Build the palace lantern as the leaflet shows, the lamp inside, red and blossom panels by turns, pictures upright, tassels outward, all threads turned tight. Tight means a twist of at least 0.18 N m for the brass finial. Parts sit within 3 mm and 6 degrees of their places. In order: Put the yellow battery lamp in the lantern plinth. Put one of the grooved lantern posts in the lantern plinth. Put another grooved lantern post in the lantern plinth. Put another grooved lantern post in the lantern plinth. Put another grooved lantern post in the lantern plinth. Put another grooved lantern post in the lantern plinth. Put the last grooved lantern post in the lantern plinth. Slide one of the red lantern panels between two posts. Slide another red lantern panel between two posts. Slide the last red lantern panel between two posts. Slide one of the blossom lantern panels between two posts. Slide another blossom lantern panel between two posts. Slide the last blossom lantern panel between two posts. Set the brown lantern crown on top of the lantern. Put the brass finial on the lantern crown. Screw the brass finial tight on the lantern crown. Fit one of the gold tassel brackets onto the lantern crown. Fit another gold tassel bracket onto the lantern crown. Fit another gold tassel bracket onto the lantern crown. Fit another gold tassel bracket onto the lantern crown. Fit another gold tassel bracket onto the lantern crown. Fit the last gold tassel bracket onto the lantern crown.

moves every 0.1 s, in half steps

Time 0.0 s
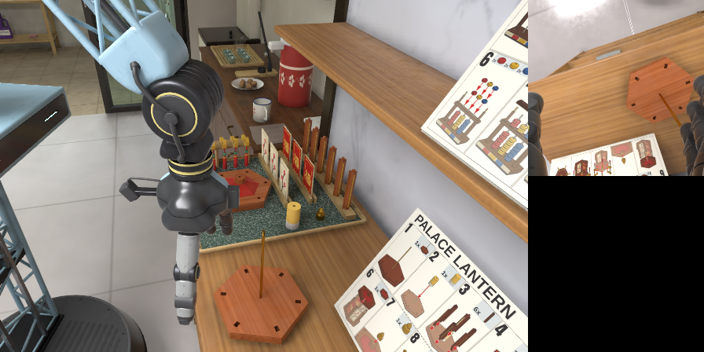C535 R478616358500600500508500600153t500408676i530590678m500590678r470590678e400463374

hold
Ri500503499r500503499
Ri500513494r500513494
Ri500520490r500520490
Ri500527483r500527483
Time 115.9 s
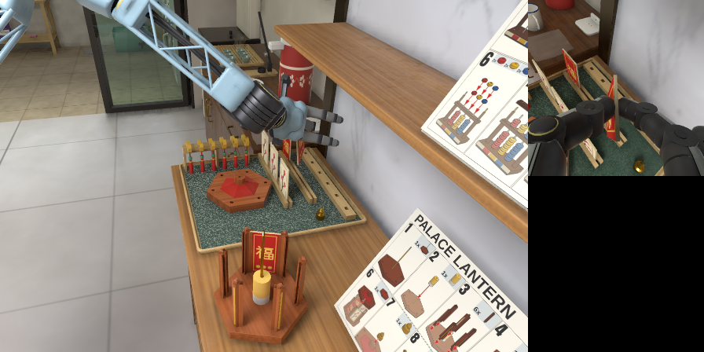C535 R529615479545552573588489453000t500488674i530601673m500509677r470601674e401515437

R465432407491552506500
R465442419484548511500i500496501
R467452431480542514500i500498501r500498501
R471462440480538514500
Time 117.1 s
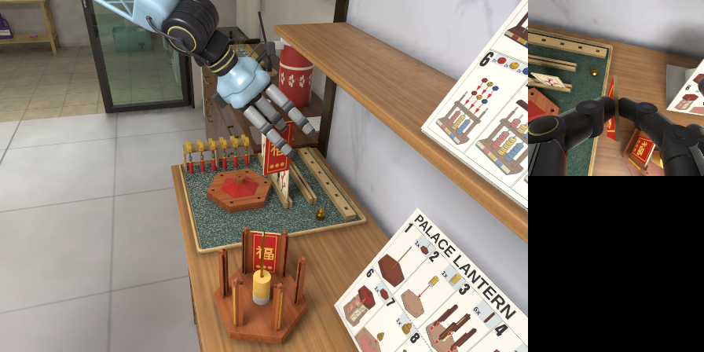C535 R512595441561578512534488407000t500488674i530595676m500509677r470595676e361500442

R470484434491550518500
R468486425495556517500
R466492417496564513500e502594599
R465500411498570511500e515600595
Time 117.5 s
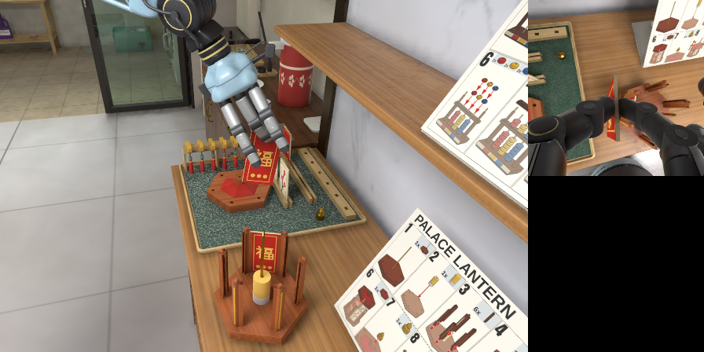C535 R504593425551585488497488401000t500489674i530595676m500509677r470595676e358515461

R465512411499574506500
R467520406498576502500
R469524406498576498500
R470526412495576497500
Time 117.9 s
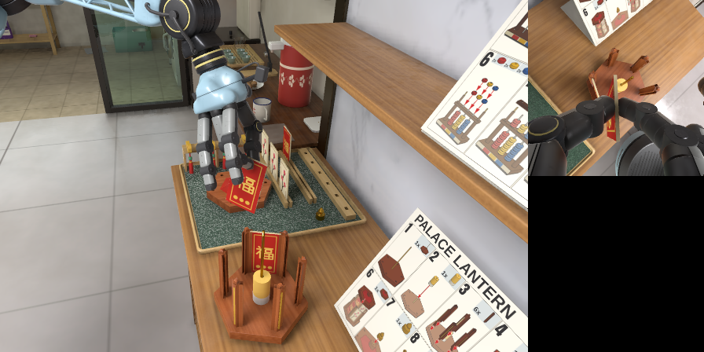C535 R496597405537586466447489416000t500489674i530595676m500509677r470595676e364534476

R472526414495574497500e567608545
R474526415495570497500
R481524428495558497500
R486520444493546497500
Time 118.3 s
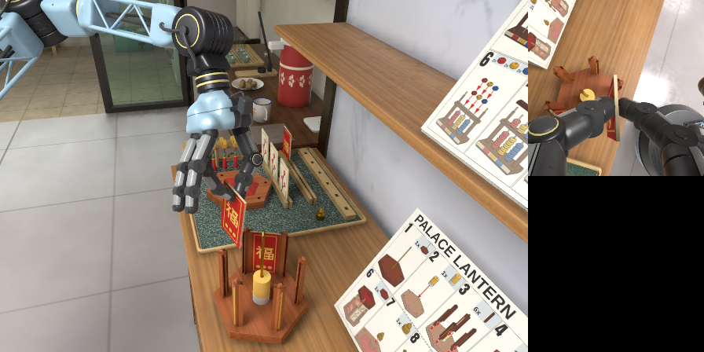C535 R490603388519585451414491450000t500489674i530595676m500509677r470595676e377552482

R493524463493530497500
R498530476496518499500
R499522486498510498500
hold
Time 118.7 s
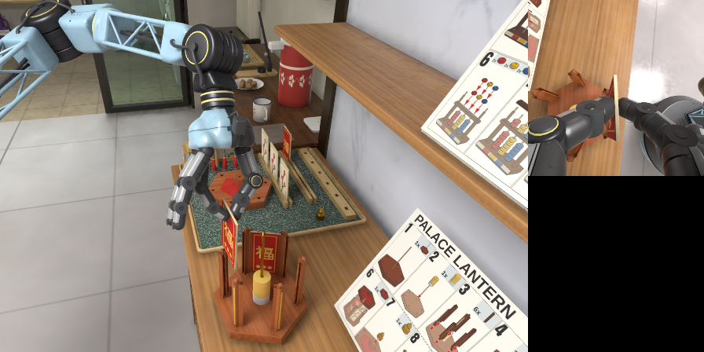C535 R489608382512583446407491465000t500489674i530595676m500509677r470595676e384560483

hold
hold
R500502500496500501500
R498504500492502501500
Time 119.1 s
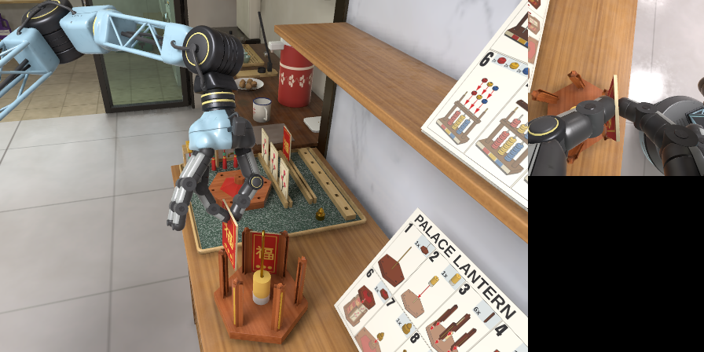C535 R489608382512583445407491465000t500489674i530595676m500509677r470595676e384561483

R498506500
R498508500
R500512498
R500516500
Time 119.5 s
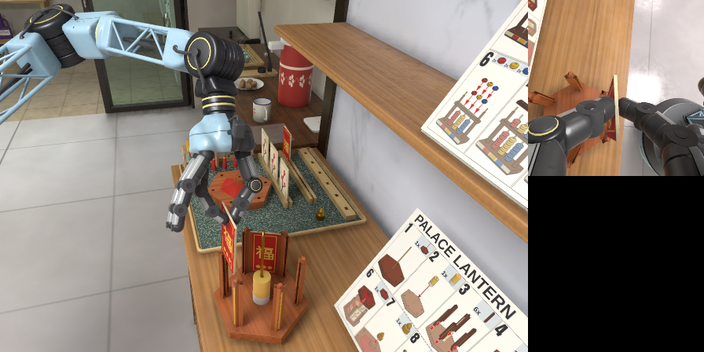C535 R489610382511581443406489466000t500489674i530595676m500509677r470595676e384564484

R500516500
R500514498
R500510498
R502508498
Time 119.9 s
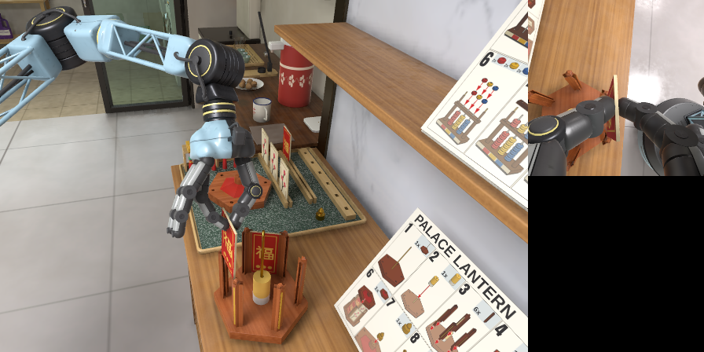C535 R489613382511581443406489466000t500489674i530595676m500509677r470595676e384565485

R500508500498500498500
R497512505493500497500
R494518513489500496500e480546522
R493522516489500494500e476554525
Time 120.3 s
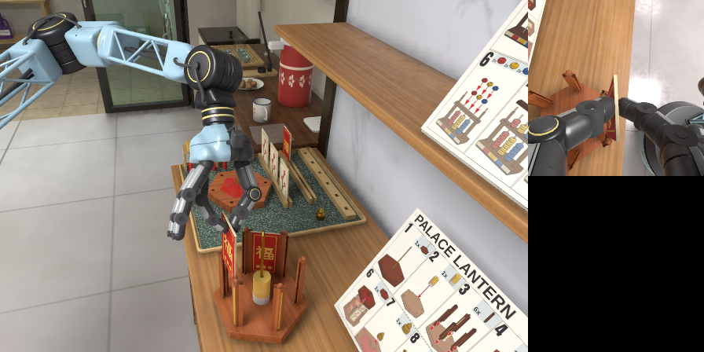C535 R488616383513579439406490467000t500489674i530595676m500509677r470595676e382570487

R496516509
hold
R502498498498500500500
hold
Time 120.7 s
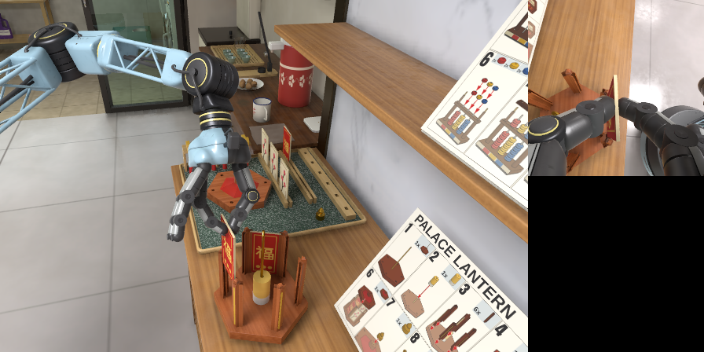C535 R488618384514576437406490467000t500489674i530595676m500509677r470595676e380575489

hold
R500518500
R500538502498500500500
R498558502
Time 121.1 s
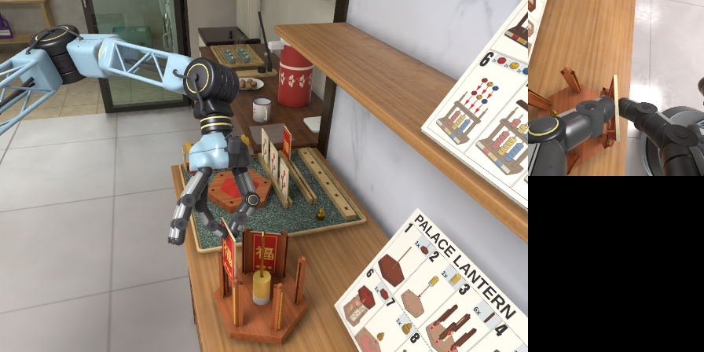C535 R488621384514576436406490467000t500489674i530595676m500509677r470595676e380577489

R498570500
R498578498
R500578498e499542508
R500568500e503544506
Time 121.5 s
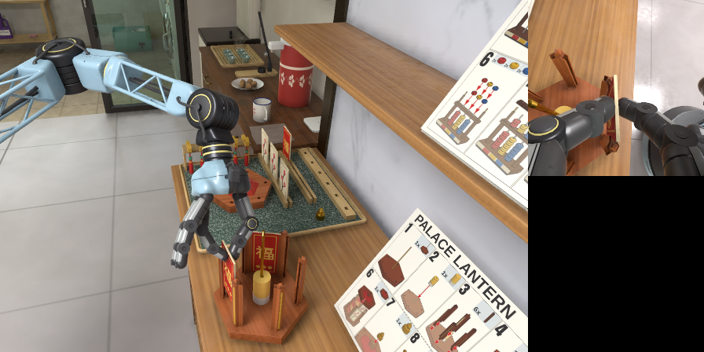C535 R488637384514575436406490467000t500489674i530595676m500509677r470595676e380585491

R498556500e501530504
R498540498
R500528498
R500516500
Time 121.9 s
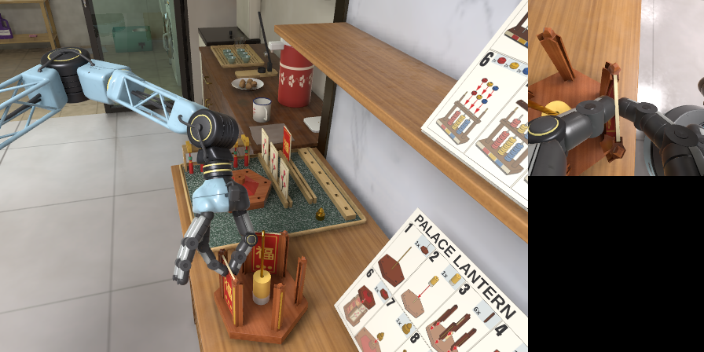C535 R488646384514575436406490467000t500489674i530595676m500509677r470595676e380590491

hold
R500504498500500500500
R500504500
Rt500518491m500470483
R500502500t500506497m500489495
R500500500t500499500m500499500
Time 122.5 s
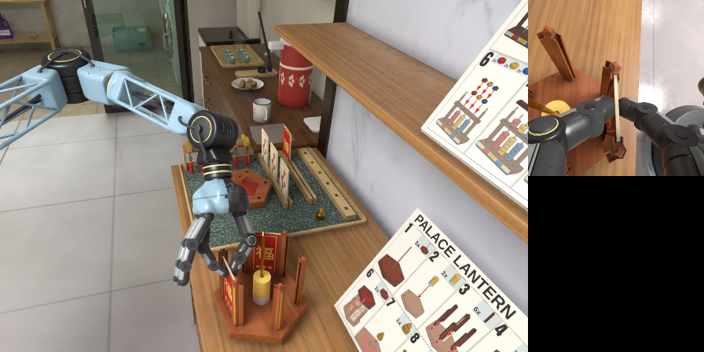C535 R488646384514575436406490467000t500488674i530595676m500509677r470595676e380590491

Rm500501500
hold
R500500498t500499500
R500498498t500497500m500501499
R500496500t500492500i500510495m500508499r500510495
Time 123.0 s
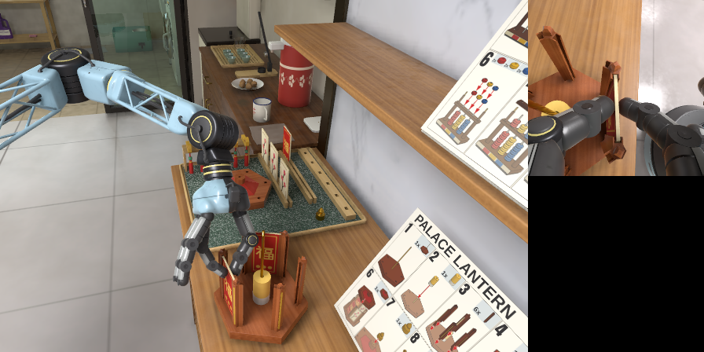C535 R488646384514575436406490467004t500485674i530595676m500512677r470596676e380590491

R500490500t500488501i500517491m500512500r500517490
R500474500t500492501i500517490m500509501r500517490
R500456500500498500500t500496501i500516489m500504501r500515490
R502444510500494500500i500514490r500513490
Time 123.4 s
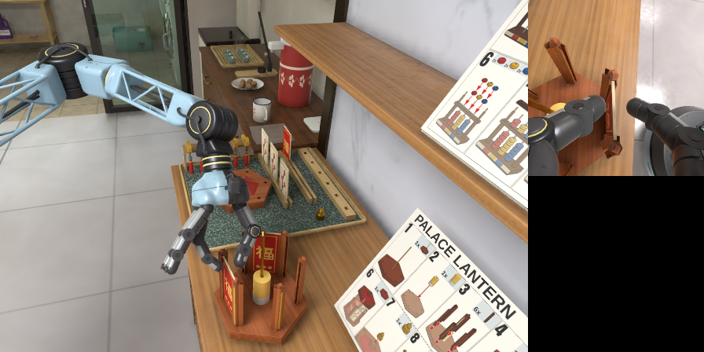C535 R488640384515575436406490466023t500476675i530616664m500522678r470617664e380587491

R504442520498488500500i500510492e476474504
R510456541496476501500i500506495r500505495
R515474562496466501500r500505496
R520486586498454500500
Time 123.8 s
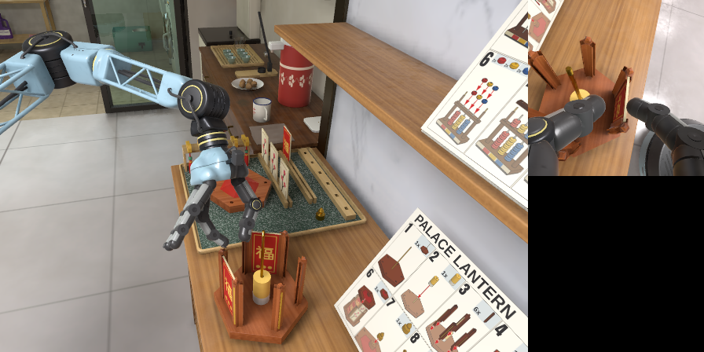C535 R490632394527574438415488449023t500476676i530624657m500522678r470621660e372580493

R523490606500446502500
R526488617503440504500r500504496e426424497
R530488621503438504500r500503497e437414487
R530490621503438506500e451408478
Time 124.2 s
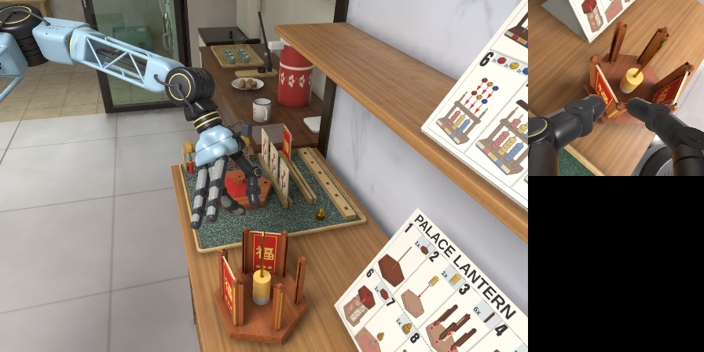C535 R496630419547576455444487418023t500476676i530625657m500522678r470622659e357566492

R530490621501438506500r500504496e464398468
R532492620501436504500e478390457
R533494622501436504500e492386447
R532496620503436504500e510384435
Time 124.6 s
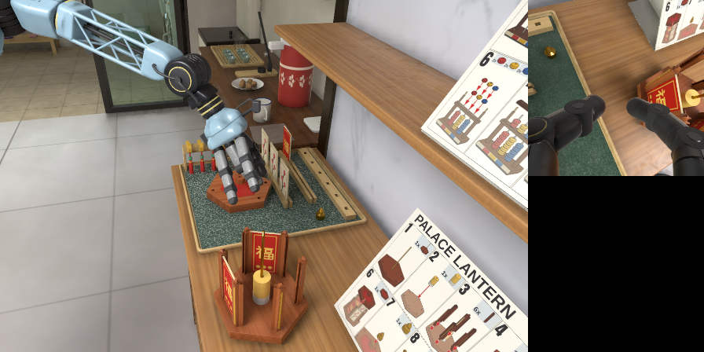C535 R503628445559578479486484402023t500476676i530625657m500522678r470622659e353546485

R534500618502434502500
R533504614500434502500
R535504612500436500500
R532508606502438500500e580412406
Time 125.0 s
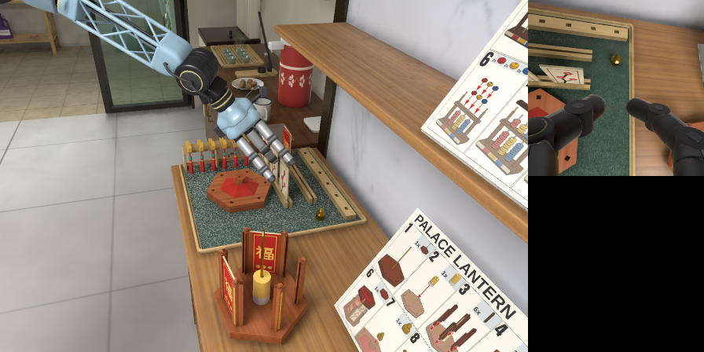C535 R510629469562578506531482406023t500476676i530625657m500522678r470622659e362525469

R532508598504442499500e587432411
R531510594504442499500e591452420
R533512590504444497500e591474432
R534514587506442497500e590496449
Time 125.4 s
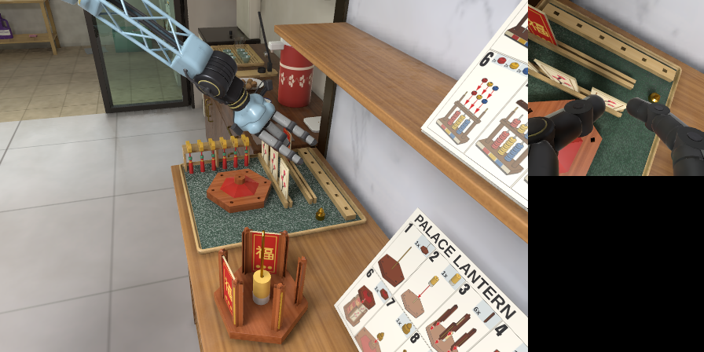C535 R516632489556578530565482426023t500476676i530625657m500522678r470622659e379517456

R535518593506438497500
R539522603508432497500
R538524609510430498500
R538522607510430498500e604576493
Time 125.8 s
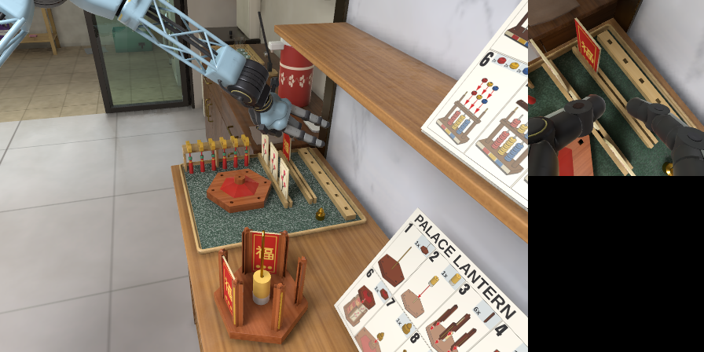C535 R523637511536576554591482463023t500476676i530625657m500522678r470622659e398524452

R531520600510432498500e599586496
R526520595512436498500e599594494
R521518584512444500500
R516518574508450501500
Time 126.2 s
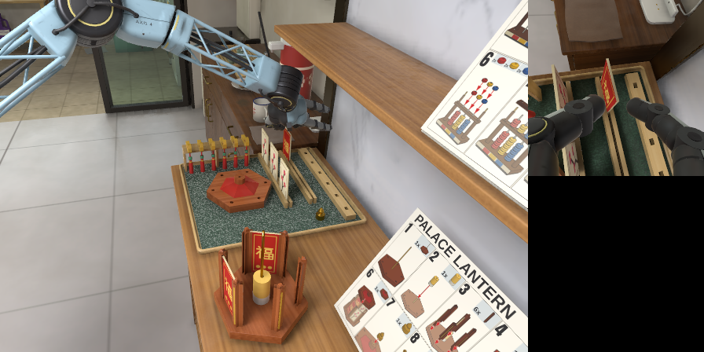C535 R527640531510572568598482505023t500476676i530625657m500522678r470622659e416543452

R509520561502460500500
R506526542491474498500
R503526526487488494500
R500514512
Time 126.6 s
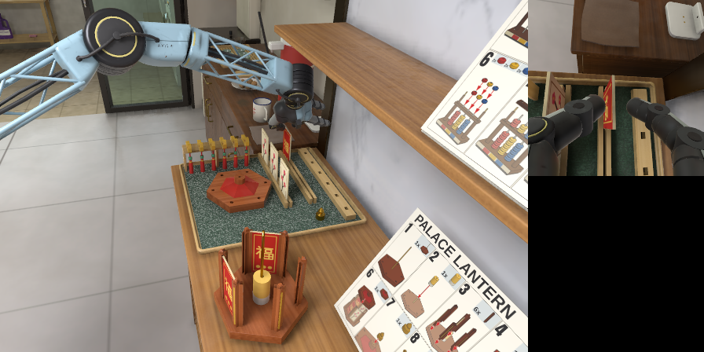C535 R528645539501577564596481522023t500476676i530625657m500522678r470622659e424558454

R500504502498500498500
hold
hold
R499514506499500504500
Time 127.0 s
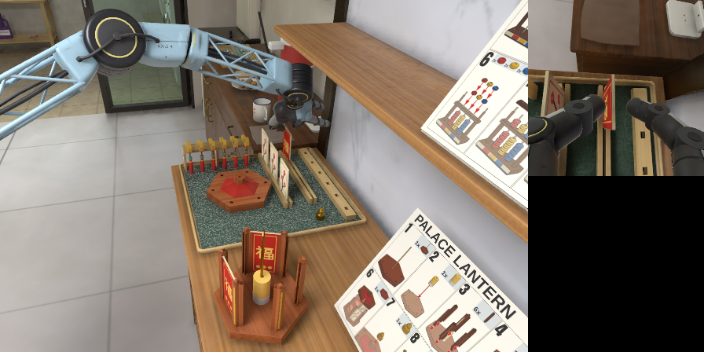C535 R528645539501577564596481522023t500476676i530625657m500522678r470622659e424559454

R503526508498502509500
R506536509498502513500
R503530508498502513500
R502518502
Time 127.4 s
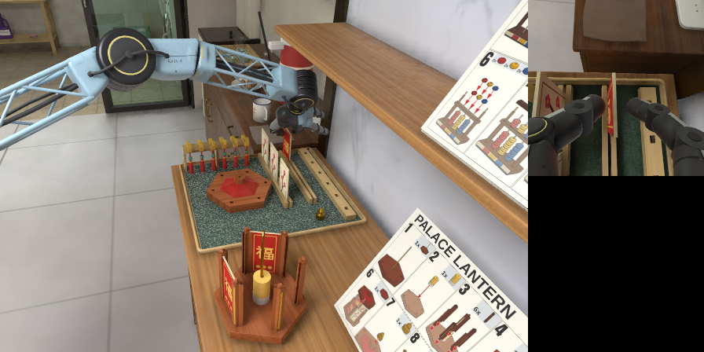C535 R529652541495578562597489521023t500476676i530625657m500522678r470622659e429567454

hold
hold
hold
R500504502t500501500m500499500r500502498
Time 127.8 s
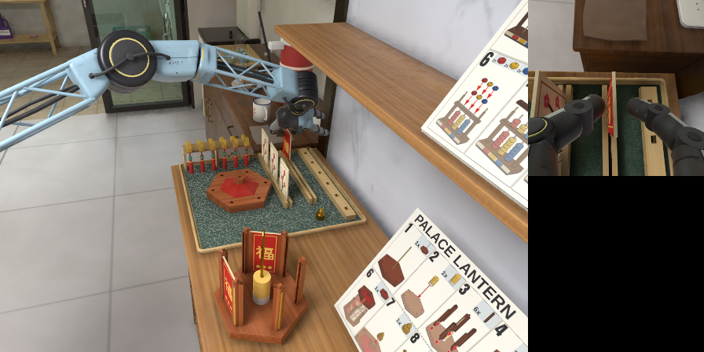C535 R529652541495578562597489521023t500476676i530625657m500522678r470622659e429568454

R500506502t500504500m500495500
hold
Rt500504500m500495500r500503497
Rt500504500m500495500
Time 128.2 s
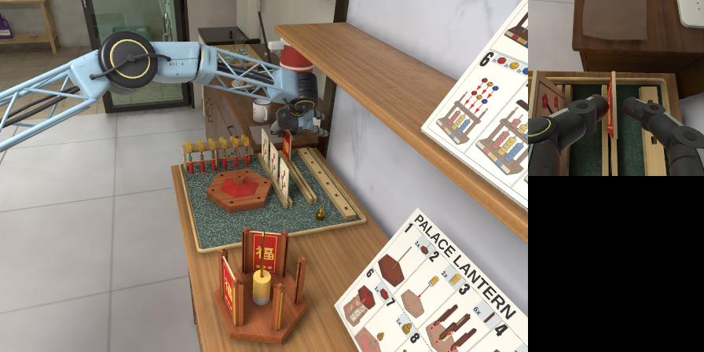C535 R529653541495578562597489521013t500480676i530625657m500517678r470621660e429569454

R498500500t500504500m500495500
Rt500504500m500495500
Rt500504500m500495500
Rt500504500m500495500
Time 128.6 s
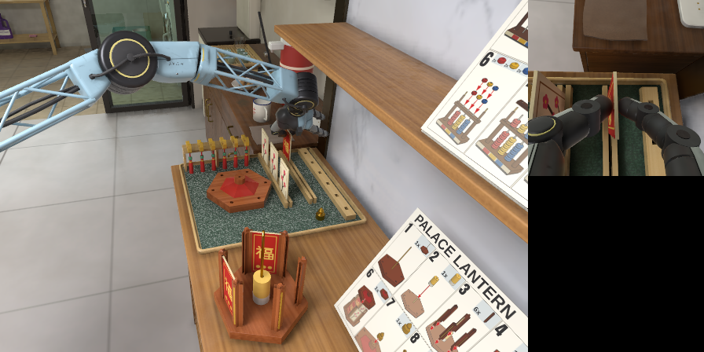C535 R528653541495578562597489521003t500485676i530625657m500511678r470621661e429569454

R500496500t500504500m500495500
R494482499501500496500t500504498m500493497
R489466496502500491500t500513493i500495504m500478488r500501499e471452509
R487460486504500491500t500523488i500493506m500465478r500497502e470444505
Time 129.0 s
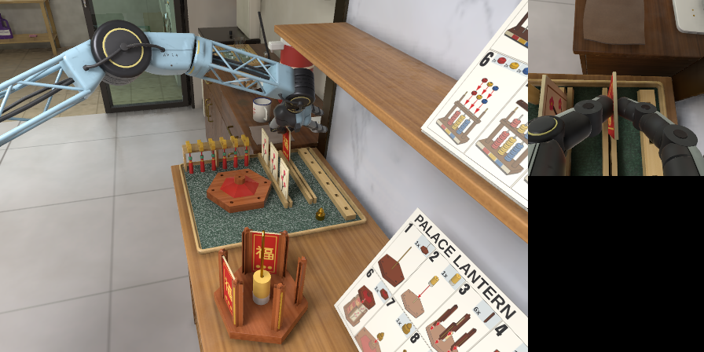C535 R527648541498577564597485521000t500487675i530622659m500508677r470619662e426564455

R495464472507502495500t500526486i500493506m500462475r500494505
R504470446513504502500i500492506r500494505
R510470421517506505500i500492506r500496503
R515468392522510508500i500492506r500496503e515438438
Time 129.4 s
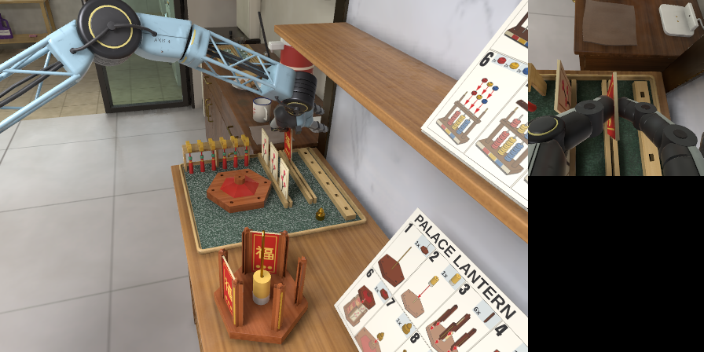C535 R528642528500570571597484516000t500488675i530612667m500508677r470611668e425552449

R516462377524510510500i500492505e518440430
R517460369524510510500i500492505r500497502e520444423
R518460367522512508500e520450423
R518462367518512507500i500493504e515454426
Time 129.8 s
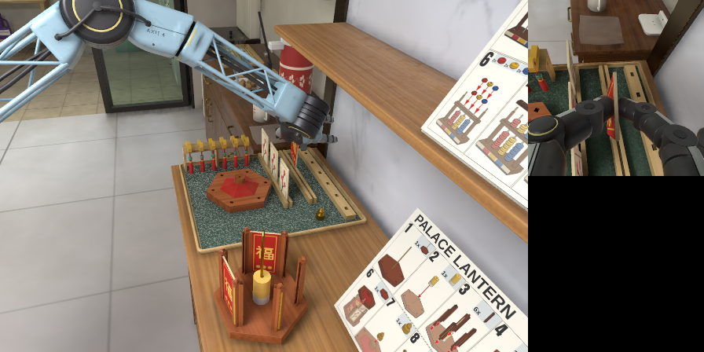C535 R532634501504558582599488504000t500488675i530604672m500508677r470608670e428539434

R518462367513512506500e512458431
R516462365509514504500e505458436
R514462363505514503500e497458442
R506460367501516504500
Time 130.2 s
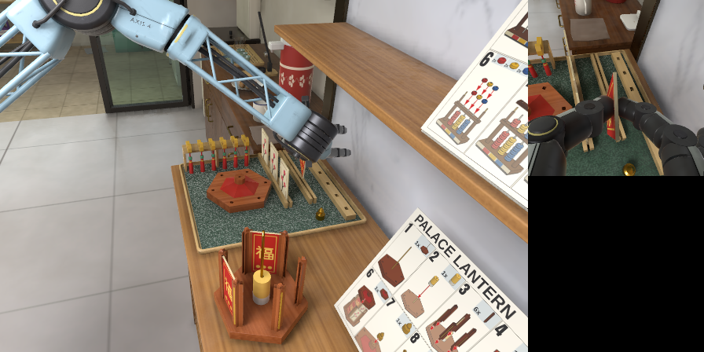C535 R535625473511553584599490493000t500488675i530599675m500508677r470608670e429529421

R502460367496518503500
R494460369494520503500
R488460368494520503500e466446459
R481462371492522503500e461446464
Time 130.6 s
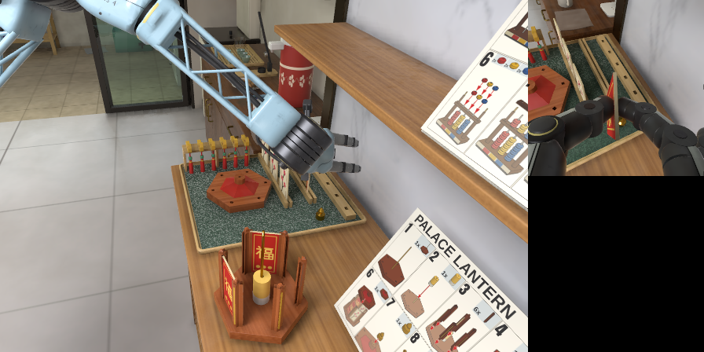C535 R534617446523556580597491478000t500488675i530599675m500508677r470608670e423518411

R478462370491522504500e455444468
R472460371489524504500e451444468
R470460371489526504500e446446469
R469464374485526507500e444452474
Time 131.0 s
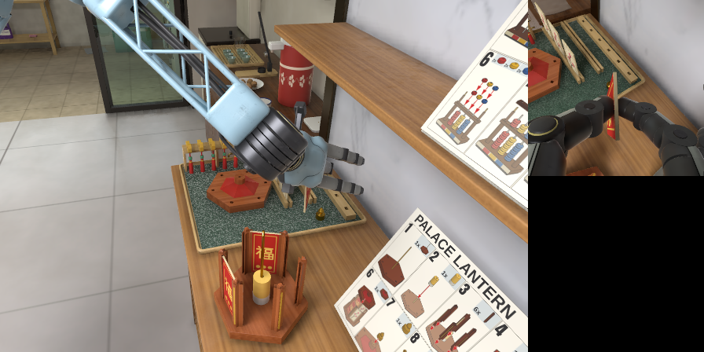C535 R528610418536561570592491461000t500488675i530599675m500508677r470608670e413506403

R471470373481528510500e447456479
R471478373478530512500e449462487
R471484377474530515500e455470496
R474492391473526517500e467482506
